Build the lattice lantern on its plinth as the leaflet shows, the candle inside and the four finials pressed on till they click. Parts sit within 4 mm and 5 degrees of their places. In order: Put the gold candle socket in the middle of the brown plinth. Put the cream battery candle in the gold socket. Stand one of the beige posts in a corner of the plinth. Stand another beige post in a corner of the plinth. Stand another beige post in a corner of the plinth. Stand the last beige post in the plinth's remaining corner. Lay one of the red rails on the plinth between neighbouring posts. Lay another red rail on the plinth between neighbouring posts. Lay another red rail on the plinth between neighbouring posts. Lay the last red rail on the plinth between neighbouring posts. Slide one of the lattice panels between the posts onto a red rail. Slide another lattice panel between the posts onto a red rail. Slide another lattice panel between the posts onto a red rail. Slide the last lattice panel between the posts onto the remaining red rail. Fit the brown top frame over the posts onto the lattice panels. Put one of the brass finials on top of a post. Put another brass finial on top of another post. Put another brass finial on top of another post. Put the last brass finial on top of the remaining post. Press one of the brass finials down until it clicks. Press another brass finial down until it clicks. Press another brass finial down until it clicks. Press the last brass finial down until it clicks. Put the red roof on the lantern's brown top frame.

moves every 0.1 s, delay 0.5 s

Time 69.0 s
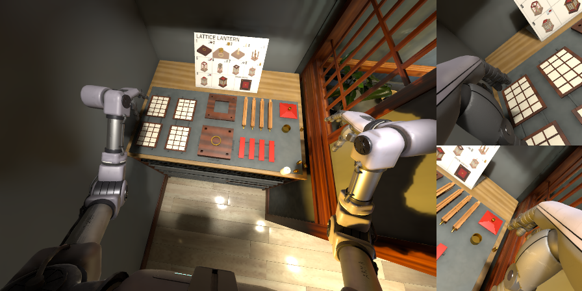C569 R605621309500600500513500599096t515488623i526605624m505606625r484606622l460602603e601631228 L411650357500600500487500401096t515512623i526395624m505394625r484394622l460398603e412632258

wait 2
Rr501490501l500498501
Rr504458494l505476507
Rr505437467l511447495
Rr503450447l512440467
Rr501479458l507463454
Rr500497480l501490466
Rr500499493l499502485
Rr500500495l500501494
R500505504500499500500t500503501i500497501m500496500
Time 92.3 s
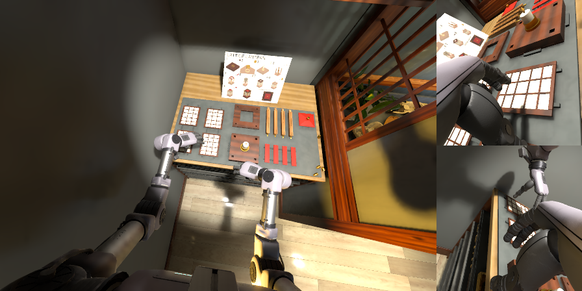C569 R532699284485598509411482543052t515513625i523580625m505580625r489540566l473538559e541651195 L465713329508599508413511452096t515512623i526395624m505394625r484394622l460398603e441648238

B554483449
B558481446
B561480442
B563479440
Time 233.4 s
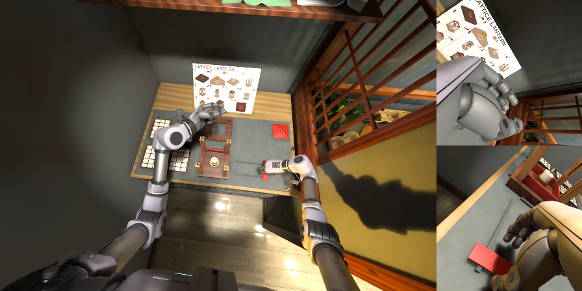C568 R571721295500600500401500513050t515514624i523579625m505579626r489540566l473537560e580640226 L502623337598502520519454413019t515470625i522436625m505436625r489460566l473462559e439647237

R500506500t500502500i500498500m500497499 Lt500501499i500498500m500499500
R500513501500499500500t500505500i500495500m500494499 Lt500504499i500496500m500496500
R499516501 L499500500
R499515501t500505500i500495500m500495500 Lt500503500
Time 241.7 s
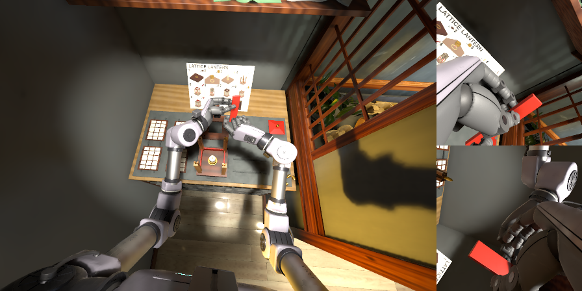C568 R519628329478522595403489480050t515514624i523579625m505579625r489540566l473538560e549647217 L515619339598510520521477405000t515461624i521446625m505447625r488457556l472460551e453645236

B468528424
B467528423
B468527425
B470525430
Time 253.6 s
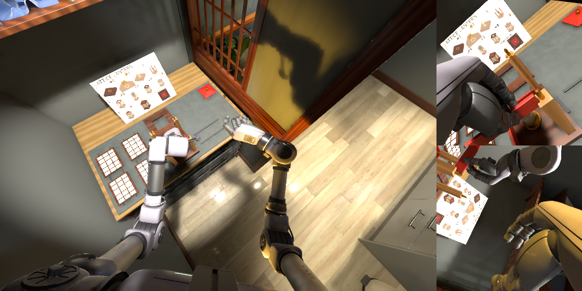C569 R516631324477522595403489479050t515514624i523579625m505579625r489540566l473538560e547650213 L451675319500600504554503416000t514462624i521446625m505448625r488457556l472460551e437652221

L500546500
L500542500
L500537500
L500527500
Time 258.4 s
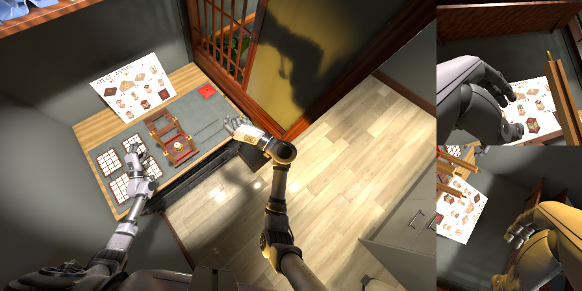C569 R516631324477522595403489479050t515514624i523579625m505579625r489540566l473538560e547650213 L395695317506548587536580453032t515477624i523430625m505430625r489460566l473462559e409647198

L486520498480515524500
L486521497481513522500
L486521497483510519500
L488521497485507515500
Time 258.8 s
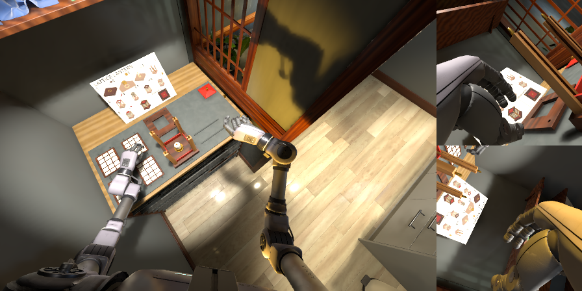C569 R516631324477522595403489479050t515514624i523579625m505579625r489540566l473538560e547650213 L388704316504572569476568431032t515477624i523430625m505430625r489460566l473462559e400643203

L492518498490504509500
L496513499495502505500
L500507499
hold
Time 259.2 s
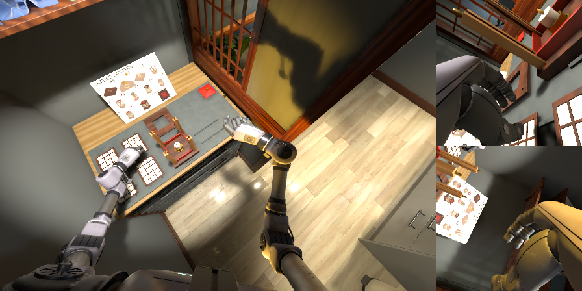C569 R516631324477522595403489479050t515514624i523579625m505579625r489540566l473538560e547650213 L381714314487587547440530426032t515477624i523430625m505430625r489460566l473462559e392639211

hold
L500504500
L500509500
L501513501
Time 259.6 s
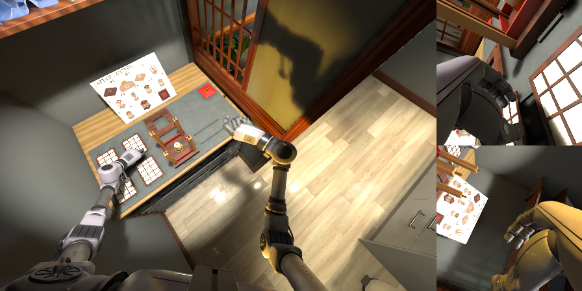C569 R516631324477522595403489479050t515514624i523579625m505579625r489540566l473538560e547650213 L377722313475591534432508427032t515477624i523430625m505430625r489460566l473462559e392638218

L501515500
L501511499
L503506496
L506503491
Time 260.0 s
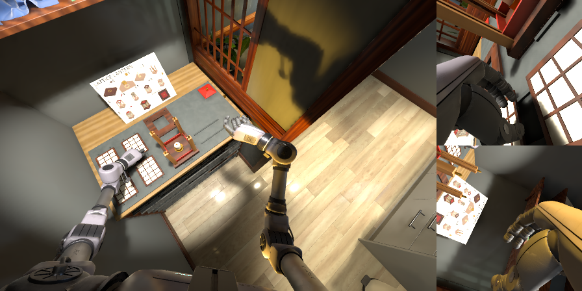C569 R516631324477522595403489479050t515514624i523579625m505579625r489540566l473538560e547650213 L377723313475591534432508427032t515477624i523430625m505430625r489460566l473462559e393639218

L511502485
L516501479
L520500474
L519500475
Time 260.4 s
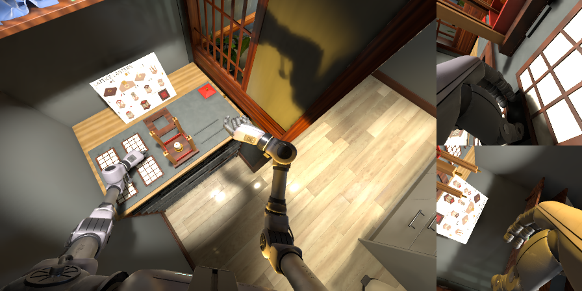C569 R516631324477522595403489479050t515514624i523579625m505579625r489540566l473538560e547650213 L377729313475591534432508427032t515477624i523430625m505430625r489460566l473462559e397640223

L517500479
L512498486
L507496492500500499500
L503490497501500497500
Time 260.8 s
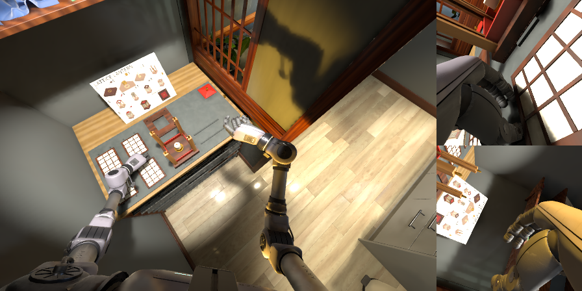C569 R516631324477522595403489479050t515514624i523579625m505579625r489540566l473538560e547650213 L381730308475591534432508427032t514477624i523430625m505430625r489460566l473462559e397641214

L504484500501498493500
L509485500502496485500
L516489499503493476500
L522494493506491469500
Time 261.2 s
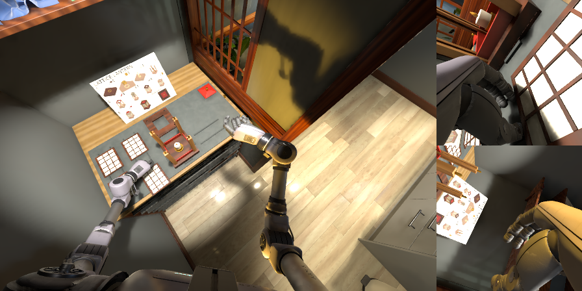C569 R516631324477522595403489479050t515514624i523579625m505579625r489540566l473538560e547650213 L388730298474591534432508427032t514477624i523430625m505430625r489460566l473462559e396641203

L525497486511490467500
L528497477516488468500
L529497468519486471500
L528499459522481478500
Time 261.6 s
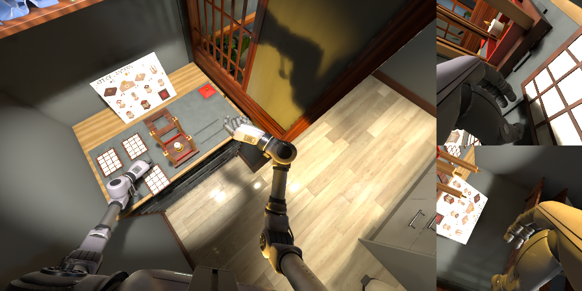C569 R516631324477522595403489479050t515514624i523579625m505579625r489540566l473538560e547650213 L392724297485593535436517425032t514477624i523430625m505430625r489460566l473462559e394639199

L528501454522476485500
L527506451519471494500
L524511454514467502500
L519517464505470507500
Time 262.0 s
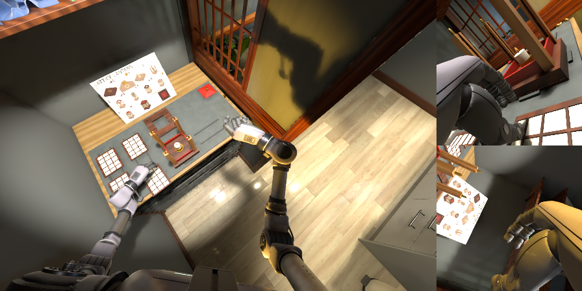C569 R516631324477522595403489479050t515514624i523579625m505579625r489540566l473538560e547650213 L404721291522584549465554424032t514477624i523430625m505430625r489460566l473462559e402643193

L513521475499475510500
L505517488497484508500
L501511498498493504500
L500506500498497502500
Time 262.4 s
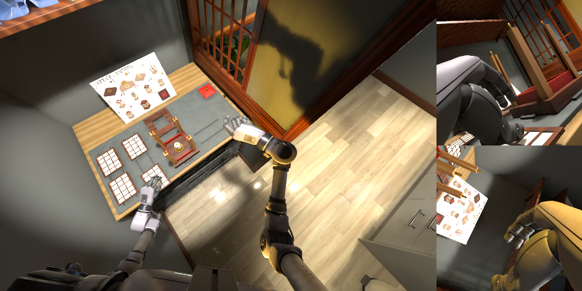C569 R516631324477522595403489479050t515514624i523579625m505579625r489540566l473538560e547650213 L416720273517558579504580440032t515477624i523430625m505430625r489460566l473462559e422646181

L500502500499499501500
hold
hold
L499501507t500498500m500501500
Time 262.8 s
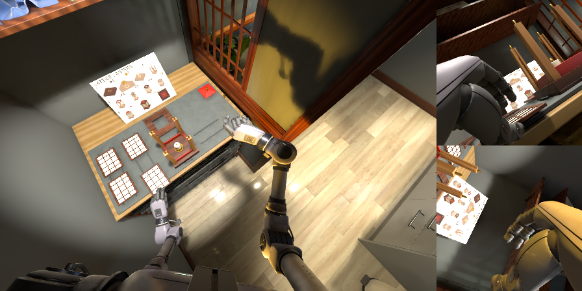C569 R516631324477522595403489479050t515514624i523579625m505579625r489540566l473538560e547650213 L420727262481555581516583447032t515477624i523430625m505430625r489460566l473462559e438648180

L498503513500499500500t500495500i500504500m500504500
L497503519500497500500m500504500
L498503520499497500500t500496500m500504500
L499503514t500497500i500504500m500504500
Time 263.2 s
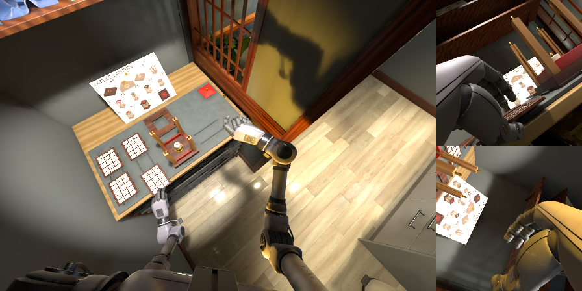C569 R516631324477522595403489479050t515514624i523579625m505579625r489540566l473538560e547650213 L419729261478556580515583446032t515477624i523430625m505430625r489460566l473462559e439648182

L499501507500499500500t500497500m500504500
L499500502t500497500i500504500m500504500
Lt500497500i500504500m500504500
Lt500497500i500504500m500504500
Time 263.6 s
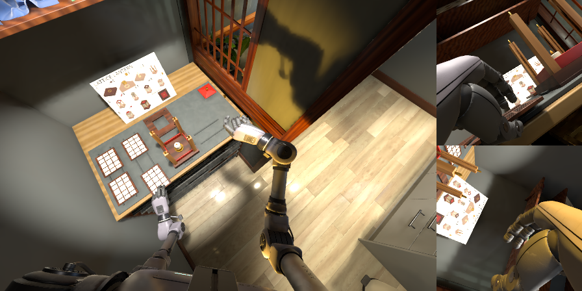C569 R516631324477522595403489479050t515514624i523579625m505579625r489540566l473538560e547650213 L419730265477556580516583447027t515474624i522432625m505432625r489460566l473462559e439650186

Lt500497500i500504500m500505500
Lt500496500i500504500m500505500
L500499500t500499500i500504500m500505500
L500496500t500501500i500504500m500499500
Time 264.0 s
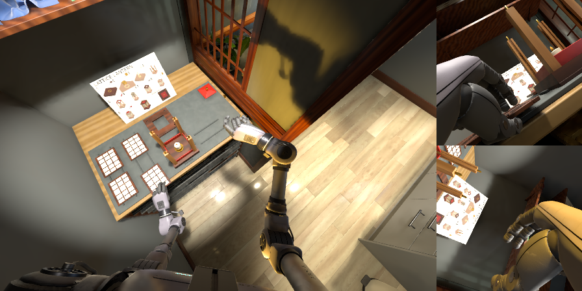C569 R516631324477522595403489479050t515514624i523579625m505579625r489540566l473538560e547650213 L418730271475556579517583447017t515469624i522437625m505438625r489460566l473462559e439650189

L500491500i500505500m500499499
L500484500t501494498i500502499m500504498
L500477500t502481494i500506497m500510496r500500498l500500498
L500470500t503471489i499511495m500514494r500500497
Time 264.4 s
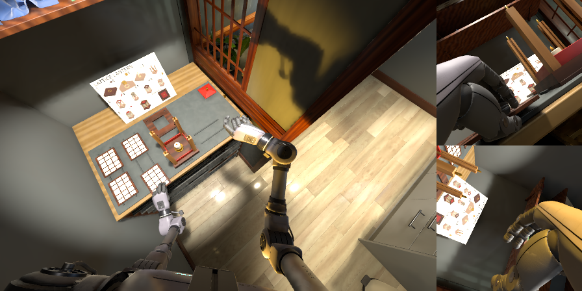C569 R516631324477522595403489479050t515514624i523579625m505579625r489540566l473538560e547650213 L418730271475556579517583447010t515467624i521441625m505442625r489460566l473462559e439650189

L500463500501500500500t503471487i499514493m500513493r500500497l500500497
L500459502504500499500t503474488i499515493r500500497
L500456506509500497500t503476489i499516493m500514492r500500497l500500498
L500453512518501494500m500515492r500500497l500500498
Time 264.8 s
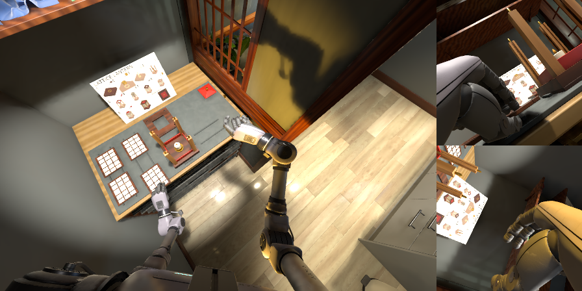C569 R516631324477522595403489479050t515514624i523579625m505579625r489540566l473538560e547650213 L418726271475556579517583447009t515468624i521445625m505443625r489460566l473462559e438649183

L500452517526503490500t503478490r500500497l500500498
L501451520531507488500
L503451521534511487500i499517492m500515491r500499498l500499498
L506453520533517487500
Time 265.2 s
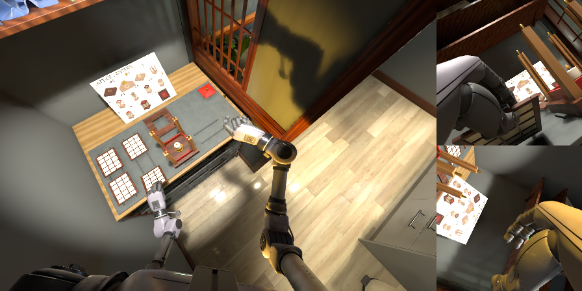C569 R516631324477522595403489479050t515514624i523579625m505579625r489540566l473538560e547650213 L418711271475555580518584448000t515460622i521445625m505446625r489460562l473462556e437643169

L508457519530523488500
L510460518525528492500r500499498l500499499
L512464518521531496500
L514468520516535500500
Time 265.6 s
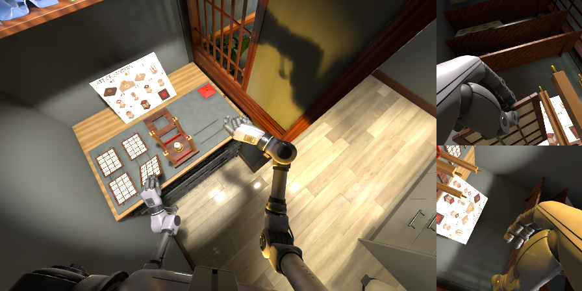C569 R516631324477522595403489479050t515514624i523579625m505579625r489540566l473538560e547650213 L419689278485527595529593478000t515460622i521444625m505446625r489460559l473462554e436643170

L515471522511536505500r500499500l500499499
L516473525507537510500
L516476527503536513500
L516477529499535517500m500516490
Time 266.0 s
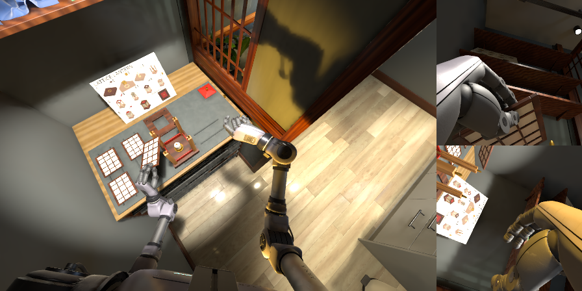C569 R516631324477522595403489479050t515514624i523579625m505579625r489540566l473538560e547650213 L424668286519484597543590506000t515460622i521445625m505446625r488459557l473461552e431648182

L517478531497533521500t502479491
L517479531494530524500
L517479531492526526500
L517479531490523529500
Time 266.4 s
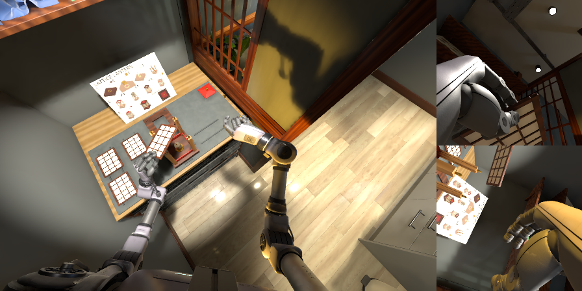C569 R516631324477522595403489479050t515514624i523579625m505579625r489540566l473538560e547650213 L432654295567472569540592499000t515460622i521445625m505446625r488457556l472460551e420650199

L518480532489520532500
L517481530488514533500
L516481530487510535500
L514482529487505536500
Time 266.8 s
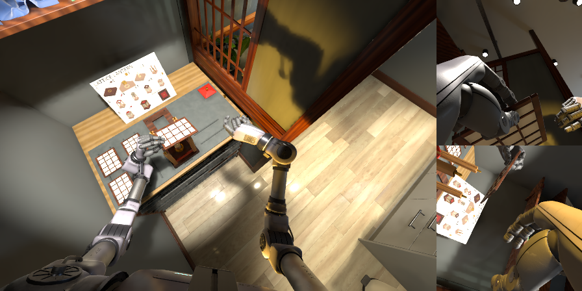C569 R516631324477522595403489479050t515514624i523579625m505579625r489540566l473538560e547650213 L440646305595494531512598484000t515460623i521445625m505447625r488457556l472460551e409647220

L513483529487500537500
L510489524487495535500
L508493522488492535500
L504498518490490530500
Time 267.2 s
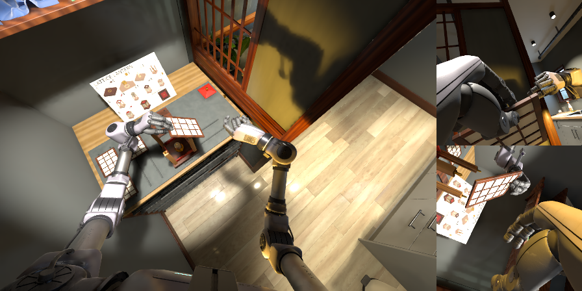C569 R516631324477522595403489479050t515514624i523579625m505579625r489540566l473538560e547650213 L449638318589545493454585472000t515461623i521445625m505447625r488457556l472460551e404638241

L501502513492490524500
L499506507495494515500
L500506503498497507500
L500504501
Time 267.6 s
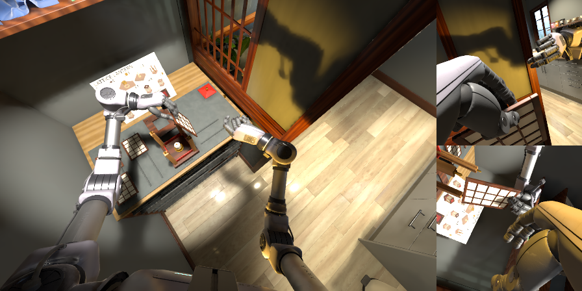C569 R516631324477522595403489479050t515514624i523579625m505579625r489540566l473538560e547650213 L453634329553582477418541459000t515461623i521445625m505447625r488457556l472460551e405628259

L500502500
hold
hold
L500500500502500500500
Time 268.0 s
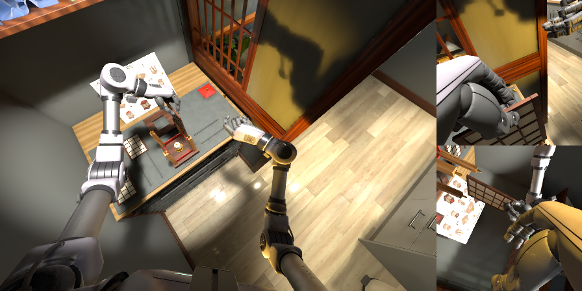C569 R516631324477522595403489479050t515514624i523579625m505579625r489540566l473538560e547650213 L453635335524592470416505446000t515461623i521445625m505447625r488457556l472460551e410623267

L500500500504501499500t502479491m500517489
L500500500504502499500
L500500500504501499500
L500501500503501499500
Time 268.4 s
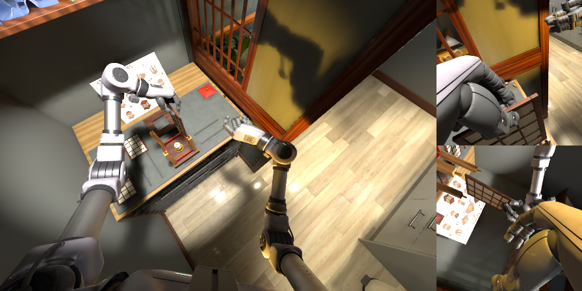C569 R516631324477522595403489479050t515514624i523579625m505579625r489540566l473538560e547650213 L453636335523593470417503445000t515461623i521445625m505447625r488457556l472460551e410623267

L499503500
L500507500501500500500
L500510500
L500510499
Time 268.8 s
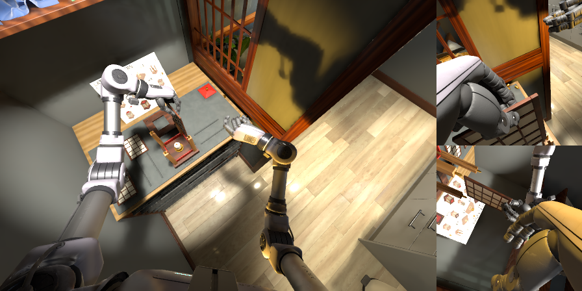C569 R516631324477522595403489479050t515514624i523579625m505579625r489540566l473538560e547650213 L453636336523594474416506446000t515461623i521445625m505447625r488457556l472460551e410624266

L500507500
L500504500
Lt501480492
hold
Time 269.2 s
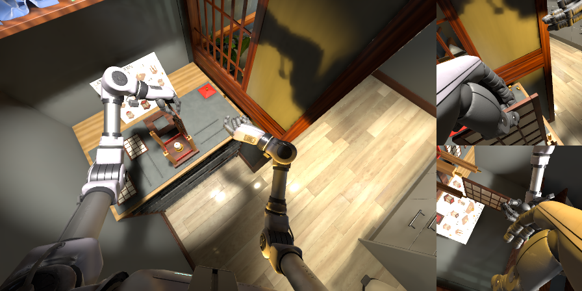C569 R516631324477522595403489479050t515514624i523579625m505579625r489540566l473538560e547650213 L453637336524594477415508447000t515461623i521445625m505447625r488457556l472460551e409625265

hold
L501501500
Lt502477490
L500502500499501500500
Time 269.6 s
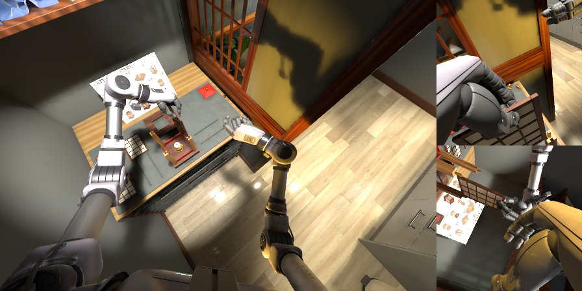C569 R516631324477522595403489479050t515514624i523579625m505579625r489540566l473538560e547650213 L453641336524594477416509447000t515461623i521445625m505447625r488457556l472460551e409626264

L500503500
L500503501
L500505500
L500505500
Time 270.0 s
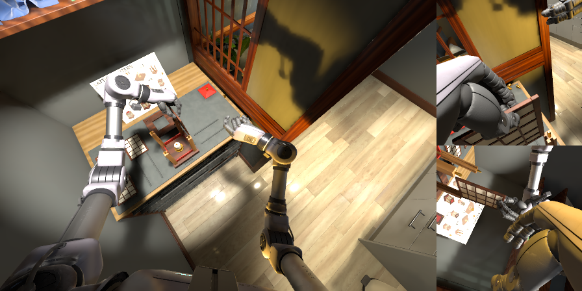C569 R516631324477522595403489479050t515514624i523579625m505579625r489540566l473538560e547650213 L453641336524594477416509447000t514463623i521447624m505448624r488457556l472460551e409626264

L500506499
Li499513494m500514491
hold
hold
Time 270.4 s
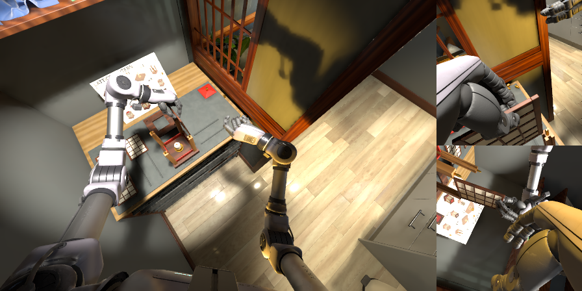C569 R516631324477522595403489479050t515514624i523579625m505579625r489540566l473538560e547650213 L453642336524594476415508448000t514463623i521447624m505448624r488457556l472460551e410626264

L500502499
L500497499
L500491499
L500485500
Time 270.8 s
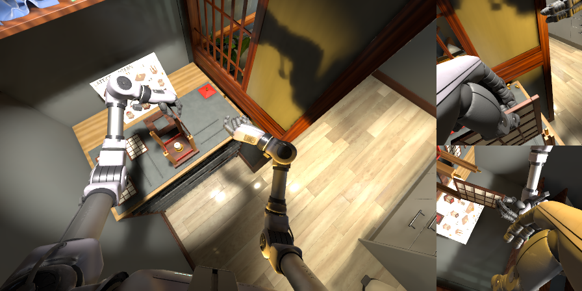C569 R516631324477522595403489479050t515514624i523579625m505579625r489540566l473538560e547650213 L453642336524594476415508448000t514464624i521448624m505450622r488457556l472460551e410626264

L499485501t503474489m500513492
L500490500
L500495500
hold
L500500500
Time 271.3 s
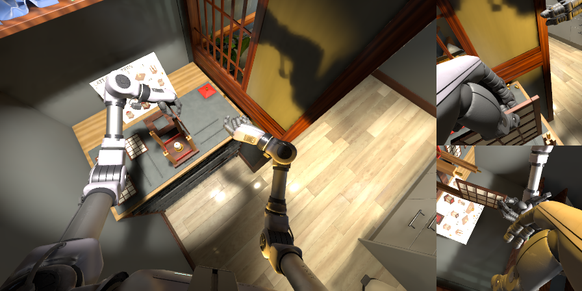C569 R516631324477522595403489479050t515514624i523579625m505579625r489540566l473538560e547650213 L453641335524594476415508448000t514464624i521448624m505449623r488457556l472460551e410625264

hold
hold
hold
L501500501499500501500
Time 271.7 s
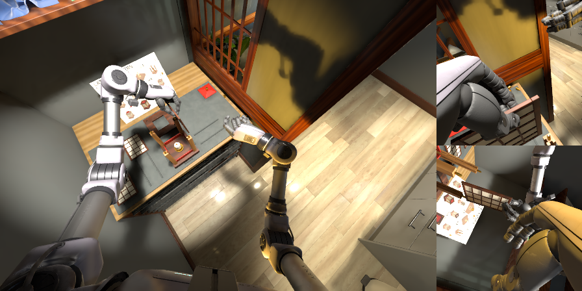C569 R516631324477522595403489479050t515514624i523579625m505579625r489540566l473538560e547650213 L453636336524594476415508448000t514464624i521448624m505449623r488457556l472460551e409624266

L501500501497500503500
L502499501496500504500
L502499501495500504500
L501501501497500503500
L500503501499500502500
